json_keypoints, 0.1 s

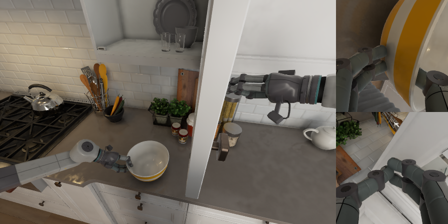R 491 -81 1446, 49 81 -32, -48 56 68, 0, tips 0 -6 144, 12 2 146, -12 2 146. L 468 301 982, 31 -63 -72, 32 -64 70, 2, tips 0 6 144, 12 -14 146, -12 -12 147. Camera 81 20 1642, 79 17 -59, 21 -98 0
{"right": {"points": [431.8, -178.1, 1484.3, 495.7, -86.4, 1439.7, 486.1, -75.2, 1453.2], "thumb": [0.0, -6.1, 144.3], "index": [11.5, 2.4, 145.7], "middle": [-11.5, 2.4, 145.7]}, "left": {"points": [431.0, 376.5, 1067.7, 471.4, 294.3, 989.4, 464.5, 308.4, 974.1], "thumb": [0.0, 6.3, 144.2], "index": [11.5, -13.8, 145.9], "middle": [-11.5, -11.6, 146.9]}}

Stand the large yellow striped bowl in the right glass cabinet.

{"right": {"points": [431.5, -178.2, 1484.3, 495.5, -86.4, 1439.7, 485.8, -75.3, 1453.2], "thumb": [0.0, -6.0, 143.6], "index": [11.5, 1.6, 145.5], "middle": [-11.5, 1.6, 145.5]}, "left": {"points": [430.7, 377.3, 1081.8, 471.6, 294.5, 1004.5, 465.2, 307.4, 989.9], "thumb": [0.0, -12.7, 133.2], "index": [11.5, 4.2, 137.9], "middle": [-11.5, 10.4, 136.9]}}
